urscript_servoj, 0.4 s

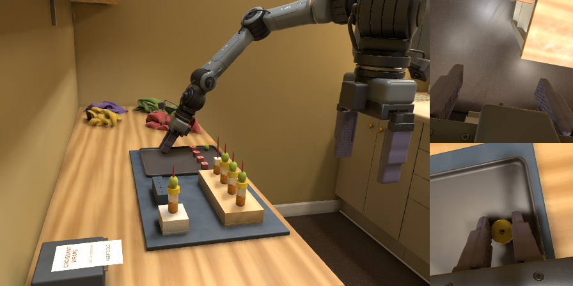R joints 73 62 -121 76 -15 -7 -73, 553 -501 35, 50 0 -86, -1 -100 0, 28. L joints -36 122 25 123 -64 14 143, 390 372 293, 0 0 -100, 0 -100 0, 94. Torso joints 712. Base. Camera 746 806 471, -27 -92 -30, -96 27 4
servoj([1.2798, 1.0769, -2.1048, 1.3257, -0.2666, -0.1179, -1.2765]) # right
rq_move(180) # right
servoj([-0.6227, 2.1304, 0.4389, 2.1449, -1.1104, 0.2365, 2.4907]) # left
rq_move(0) # left
set_torso([0.712])
set_base([0.000, 0.000, 0.0000])

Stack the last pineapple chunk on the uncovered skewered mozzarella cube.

servoj([1.2970, 1.0940, -2.1014, 1.3556, -0.2838, -0.1299, -1.2792]) # right
rq_move(194) # right
set_base([0.000, 0.000, -0.0001])
